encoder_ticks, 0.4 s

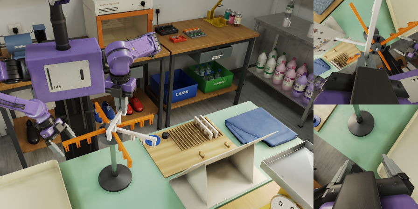R joints 125 46 45 140 50 41 -136, 391 -61 130, 35 44 -83, 78 -63 -1, 94. L joints 127 25 75 66 -11 -133 55, 552 154 409, -1 0 -100, -58 -82 0, 11. Torso joints 824. Base. Camera 1311 -13 1006, -74 29 -60, 34 94 3
3472,2570,2559,3643,2622,2511,504,94,3490,2332,2904,2799,1925,530,2670,11,824,0,0,2048

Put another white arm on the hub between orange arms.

3471,2569,2560,3643,2622,2511,505,94,3427,2230,2928,2752,1850,613,2646,0,824,0,0,2048
